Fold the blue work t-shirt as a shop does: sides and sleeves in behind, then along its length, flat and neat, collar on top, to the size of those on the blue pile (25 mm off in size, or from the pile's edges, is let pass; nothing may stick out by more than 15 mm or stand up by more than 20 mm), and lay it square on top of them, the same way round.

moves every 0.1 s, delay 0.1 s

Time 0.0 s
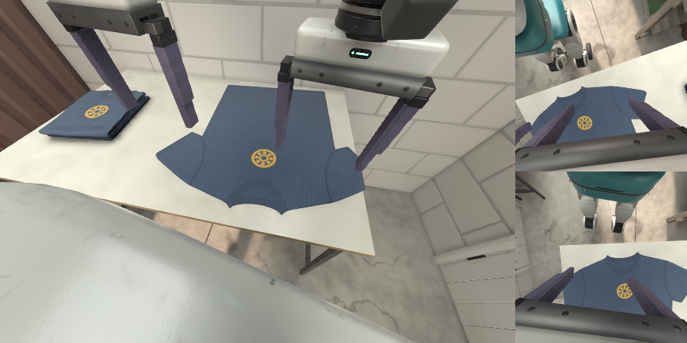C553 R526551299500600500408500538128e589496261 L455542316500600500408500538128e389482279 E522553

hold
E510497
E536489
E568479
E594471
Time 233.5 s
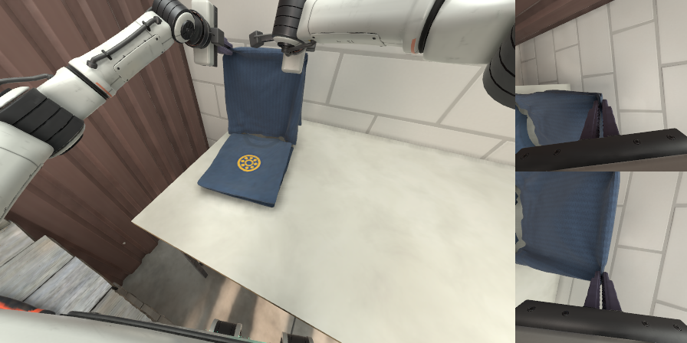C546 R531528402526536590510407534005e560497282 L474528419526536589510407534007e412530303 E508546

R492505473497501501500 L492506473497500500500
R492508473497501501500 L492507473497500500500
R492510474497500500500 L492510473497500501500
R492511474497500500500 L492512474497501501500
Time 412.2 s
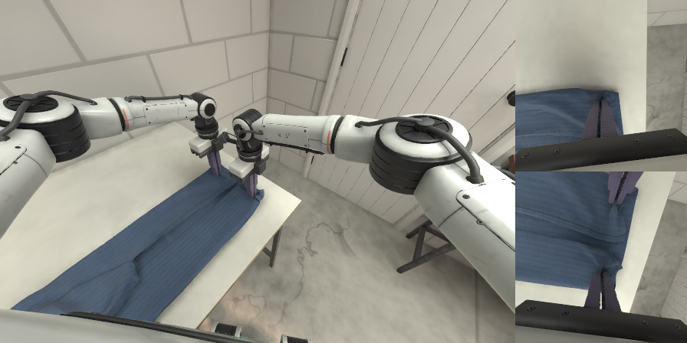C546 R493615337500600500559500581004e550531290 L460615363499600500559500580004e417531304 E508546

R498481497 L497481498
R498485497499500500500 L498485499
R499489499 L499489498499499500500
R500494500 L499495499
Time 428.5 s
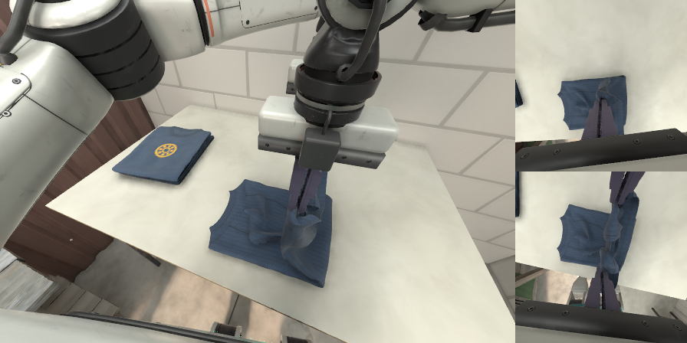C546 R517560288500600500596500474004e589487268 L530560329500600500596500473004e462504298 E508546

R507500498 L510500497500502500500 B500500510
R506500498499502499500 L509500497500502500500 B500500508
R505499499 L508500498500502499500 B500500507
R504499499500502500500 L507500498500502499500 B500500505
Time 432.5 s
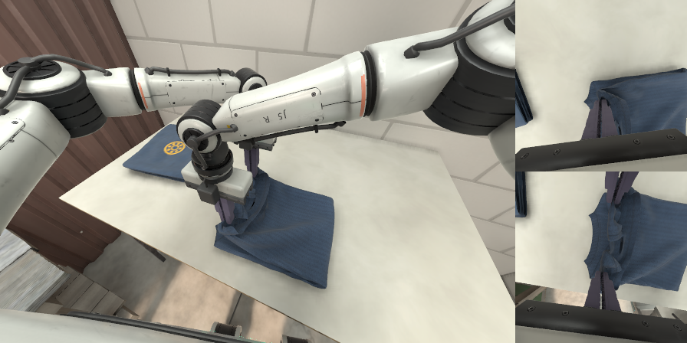C546 R478600302500600499594500465004e548508286 L494600343500600500594500465004e429523306 E508546

R491527504 L490527504
R492526503 L492526503
R494522502 L495522502
R496516501 L497516502
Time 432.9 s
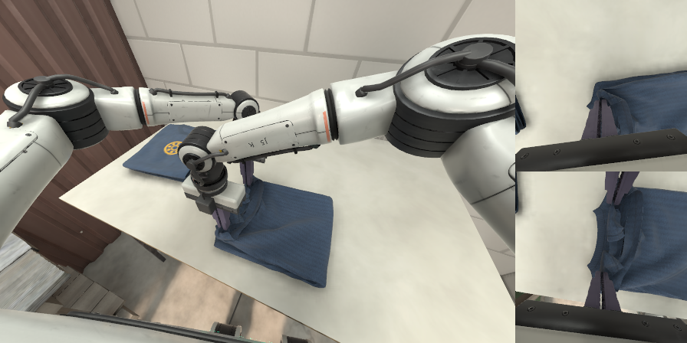C546 R475611304500600499594500465004e543515287 L490611344500600500594500465004e427528306 E508546

R499508500 L499508501
hold
hold
hold
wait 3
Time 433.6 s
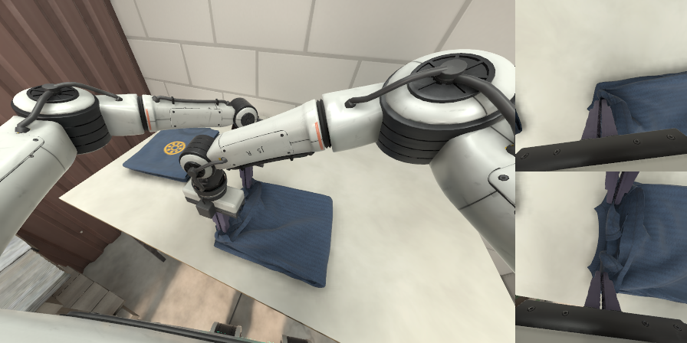C546 R475613304500600500594500465004e542516287 L490613344500600500594500465004e427529306 E508546

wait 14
Re501503501
Re506517505
Re511528507
Re511532506
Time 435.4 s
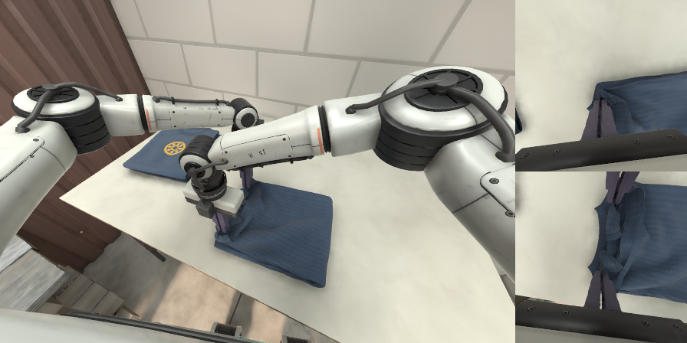C546 R475614304500600500594500465004e545523289 L490614344500600500594500465004e427530306 E508546

Re508532504
hold
R499500501500501500526e503529500 L499500500500500500526
R496497502e500526499 L496497501
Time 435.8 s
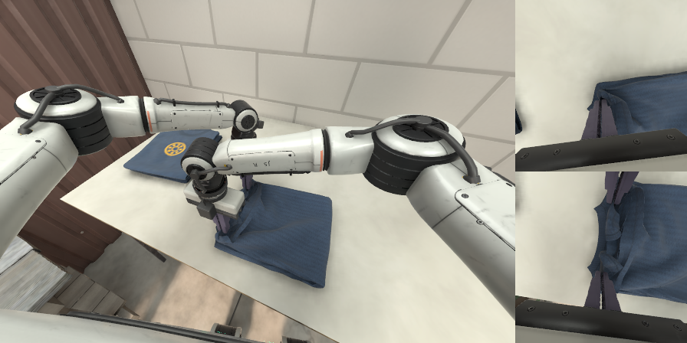C546 R474613304500600500594500465004e548535290 L490614344500600500594500465004e427530307 E508546

R494494503501501499529 L493492502500500501529
R492487503501500499500 L492485503
R493483502 L493483502
R498479502 L499479501
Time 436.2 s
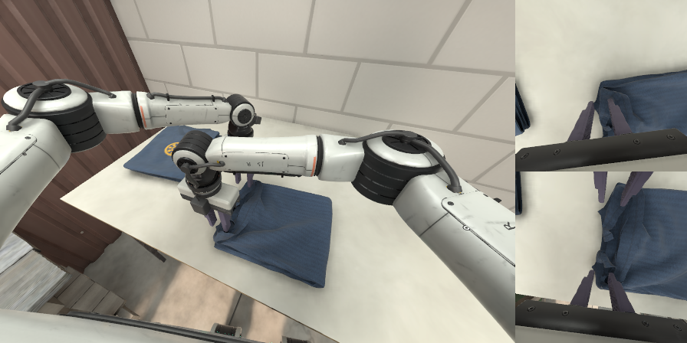C546 R472609305500600500593500464033e545536289 L487609345500600500594500465033e425527306 E508546

R504479498500500500493 L504479498500500500494
R510479496 L510479496
R515482494500500500490 L515482494500500500490
R517488493 L517488494
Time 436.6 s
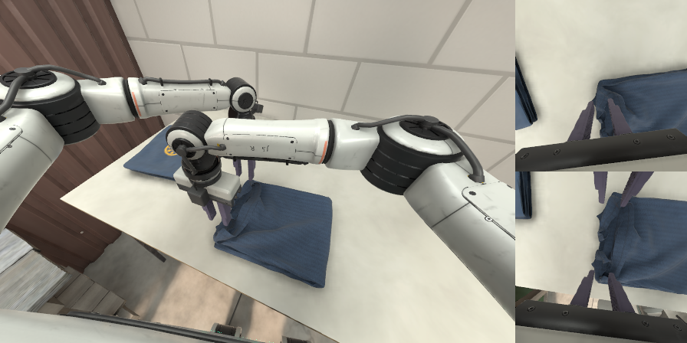C546 R475600304500600501593500464023e549531290 L491600344500600501594500465024e426523306 E508546

R517494493500500500497 L517494493500500500497
R517498493 L518498493e515496501
R518500493 L518500493500500500497
R519501492 L519501493
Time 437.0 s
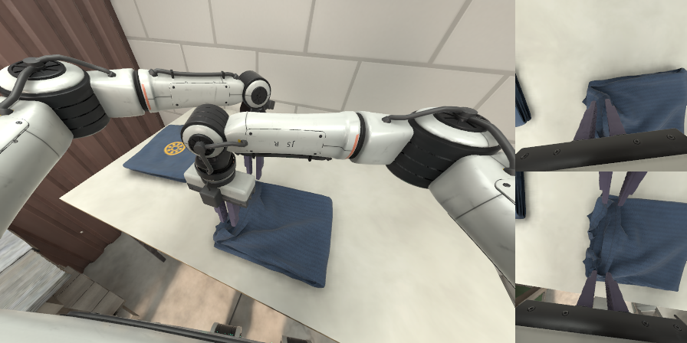C546 R483597301500600501593500464020e558530291 L498597341500600501594501465018e432521306 E508546

R520502492499500500495 L520502492
R521504491 L521505491
R521505491 L521505492500500500496
R518505493 L517504493
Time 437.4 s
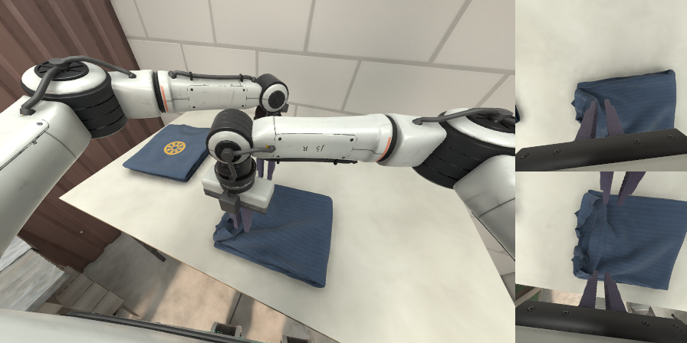C546 R492599297500600500593500464015e567531290 L508599337499600500594501465014e440522307 E508546

R513504495 L512503495
L506502498
L502501500
R500500500
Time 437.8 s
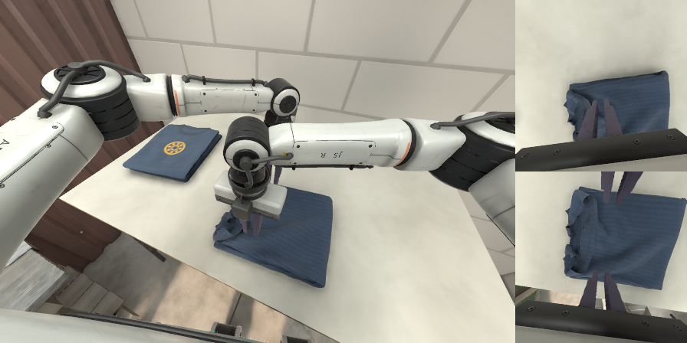C546 R495600296500600500593500464015e570531290 L511600336500600501594501465014e442523307 E508546

hold
R500501500 L500501500
R500507500501500503500 L500507500501500503500
R500513501503500507500 L499514500502500507500e517500499
R500520501504500510500 L499520500504500510500
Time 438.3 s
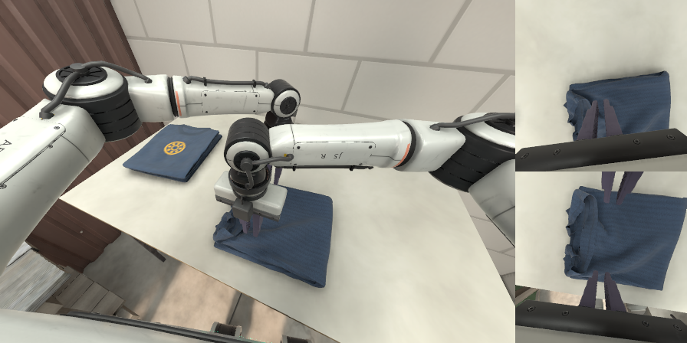C546 R496602296497600501593503464015e574533289 L511602336496600501594504465014e446523307 E508546

R497523502505499513500 L497523501505500512500
R492523503505499514500 L491523504505500514500
R486519505505500513500 L487519506505500513500
R480513507504500510500 L481512508504500510500
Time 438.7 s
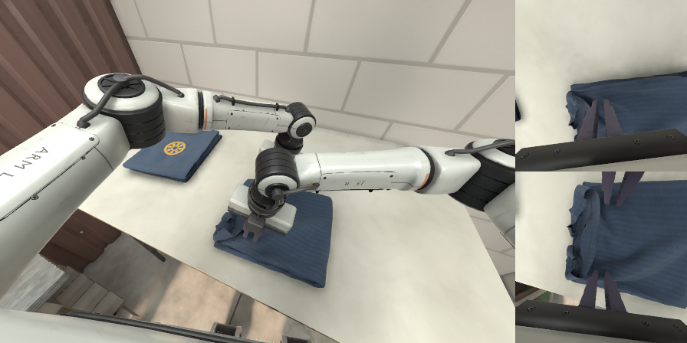C546 R493612297478597508591524466015e583543286 L508612337478597508591524466014e456527305 E508546

R476506509503500507500 L476506510503500507500
R475503510502500504497 L474503510502500504500
R475502510501500502496 L475503509501500502500e485496503
R475502510501500501508 L475502510e482493502
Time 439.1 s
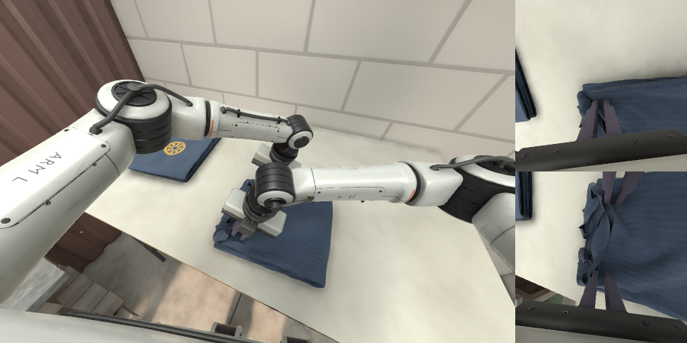C546 R484615300470594512589533467015e580546286 L499615340469594512588533467014e454528306 E508546

R475502510e476500505 L475501510e481496502
R475502510e476500504 L475502510
R475502510e476501503 L475502510
R475502510e476502502 L474503509
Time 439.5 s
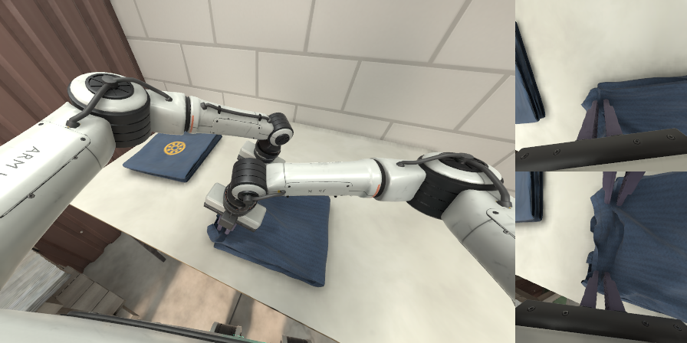C546 R473615305469594513588534467013e569547289 L489615345469594512588534467014e446526307 E508546

R474501510e473499502 L474501510
R473501511 L473501511
R474500511 L473500511
R480497508500500501500 L480498508
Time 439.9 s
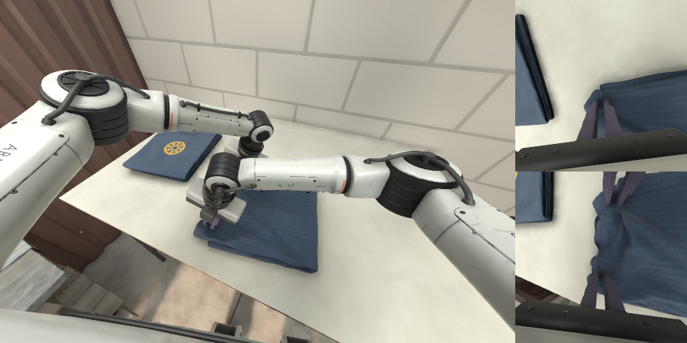C546 R460616310469594513588533467013e554546289 L475616350469594512588534467014e435525307 E508546

R488493504 L488494505
R494483503 L494483503
R497475502 L497475502
R499475501 L499475500
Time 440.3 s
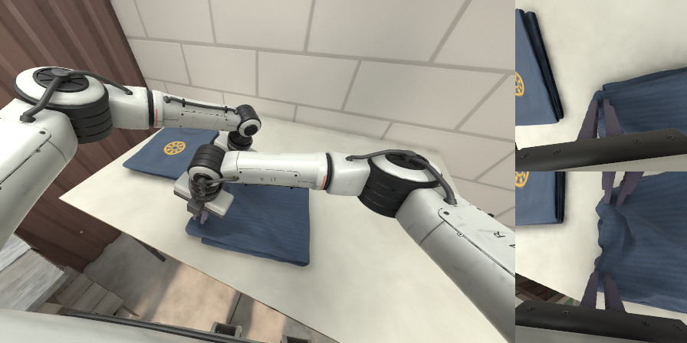C546 R455611312468594512588534467013e550543289 L470611352468594512588534467014e431522306 E508546

R499481500 L499481500e498488498
R500489500 L500490500e499491498
L500497500
R500500500
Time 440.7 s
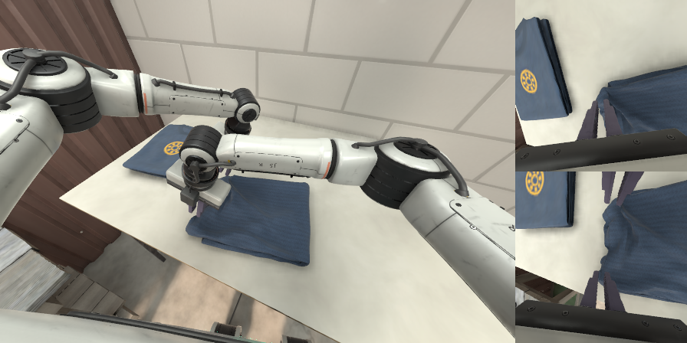C546 R455604312468594513588534467013e550541290 L470604352469594512588534467014e430519306 E508546

hold
R500498500500500499504 L500498500500500500504
R501490500500498497500 L500490500500498498500
R501481499500495495510 L500480500500494495510
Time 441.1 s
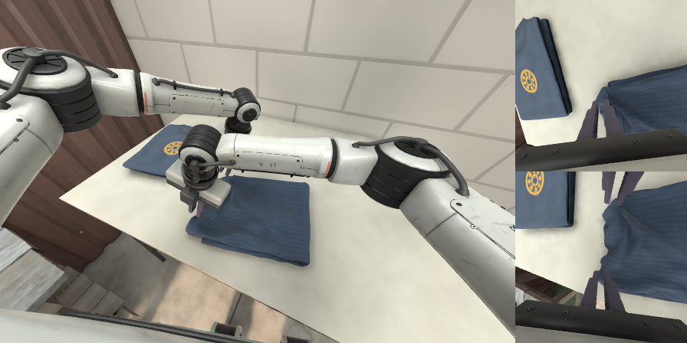C546 R455603312469594512589533468013e549539290 L470603352469594512588533467014e430518306 E508546

R502472498499492492500 L499471500500491492500
R505468497499489491515 L499467500500489490511
R507471496500487492500 L500471500500488492500
R509477497501486494504 L501478499499486494504e495490496
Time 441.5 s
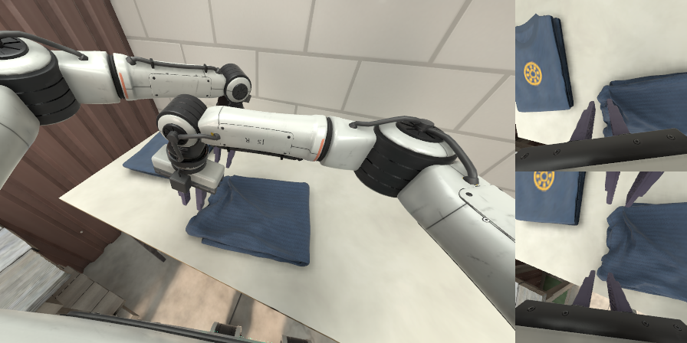C546 R457591311479597508595522480028e544530289 L470591352479597508596522481028e423513303 E508546

R512481498501485496500 L502481499499485495500
R515482498501485497504 L501482499499485496504
R517483498501485497500 L502483498499485497500
R520484499501485496504 L503484498499485497504
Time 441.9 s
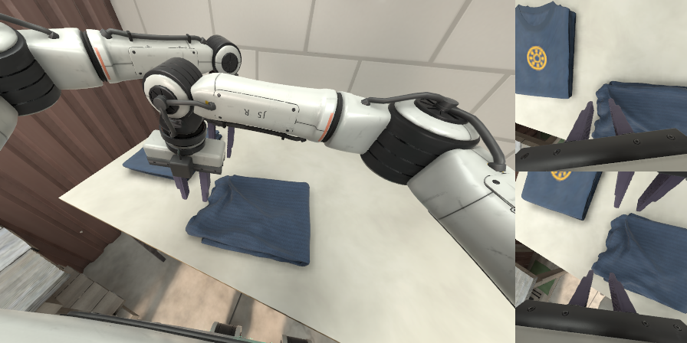C546 R462582310483598506599517503036e547525289 L470582351485599503599515502036e422510302 E508546

R523485500502485496500 L504485497499485497500
R526486500502486497504 L505486497499485496504
R528487500501486497500 L505486496500485496500
R531488501501485497504 L506488496500484496504e499492498
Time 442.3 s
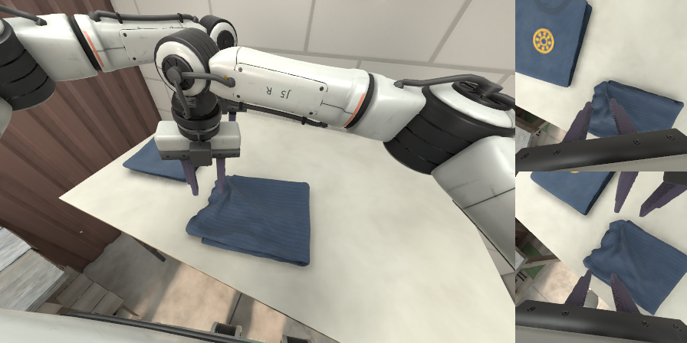C546 R473575310487599505596511525044e555522290 L472575350490600499596510525044e422508302 E508546

R533489501501485497500 L506490496499484497500
R537491501501485496504 L507490495499485497504
R539492502501485496500 L508492494499485496500
R541493502501485496504 L508494494499485496504
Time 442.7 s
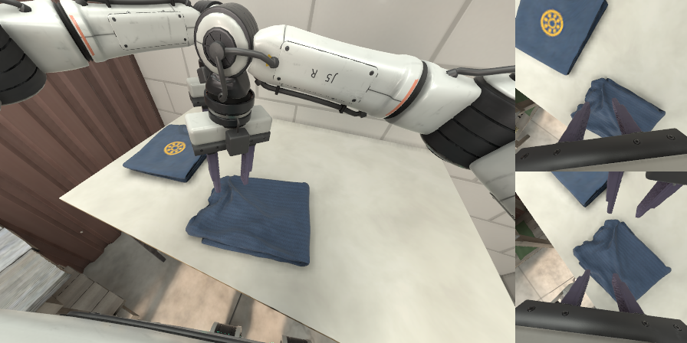C546 R488571310491599505588506547052e567520289 L475571348496600497588505547052e421506301 E508546

R544495502501485496500 L509495494499485496500
R543497502501486497500 L509496494499486496500
R536498502501489497500 L507498495499489497500
R526499501500492498500e520497493 L505500496500492498500
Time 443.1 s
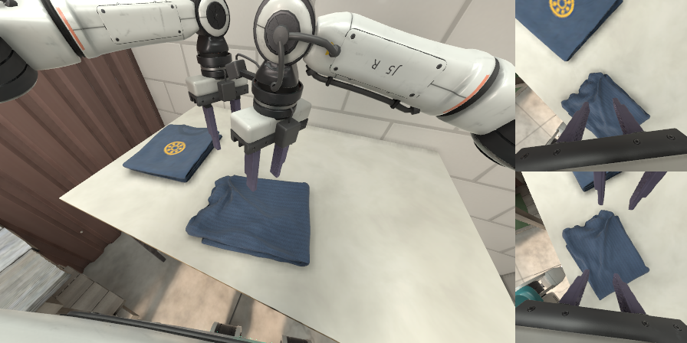C546 R507569311494600505576501565056e581521286 L479569345503600495576501565056e419506300 E508546

R513500500 L503500498500496499500
R504500500500499499500 L501500500500499500503
hold
L499500500
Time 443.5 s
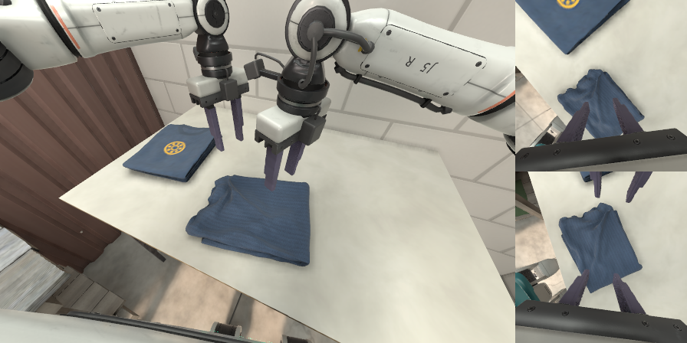C546 R512569311495600505572500569056e584519285 L480569345504600495572500569056e419506300 E508546

hold
hold
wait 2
B500500504
B500500512
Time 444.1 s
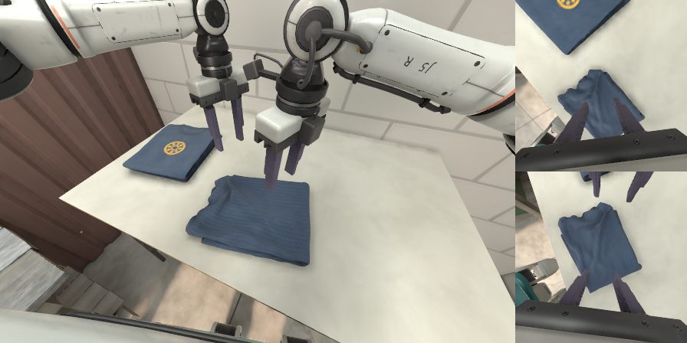C546 R512569311496600505572500569056e584519285 L480569345504600495572500569059e419506300 E508546

B500500520
R499500500 B500500528
L499500500 B500500535
R499500500 B500500542
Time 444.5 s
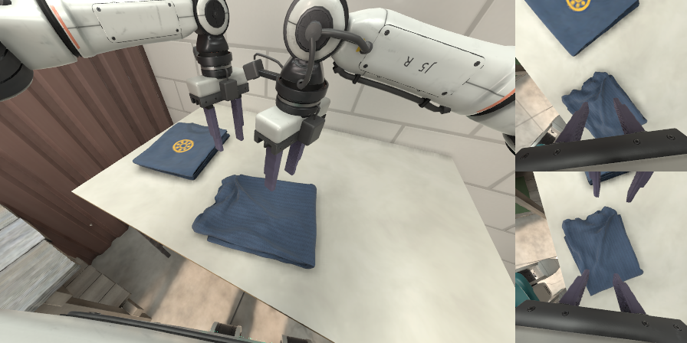C546 R512569311495600505572500569056e583519286 L480569345504600495572500569059e418506299 E508546

Le500497499 B500500548
B500500554
B500500560
B500500566
